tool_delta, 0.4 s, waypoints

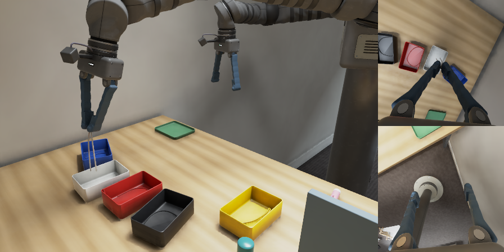R 130 289 1084, 0 100 0, -47 0 88, 124. L -231 262 632, -24 96 -13, -81 -13 57, 4. Camera 1233, -1 39 92, 100 2 0

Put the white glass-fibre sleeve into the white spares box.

R500500500 L517501562499499500502
